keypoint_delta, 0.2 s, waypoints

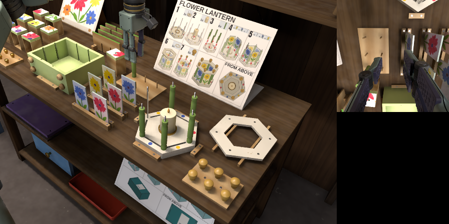R -87 511 909, 0 100 -1, -62 -1 -79, 36. Camera 701, 3 64 77, 100 -4 0

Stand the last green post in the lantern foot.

R492501552501499503501500503
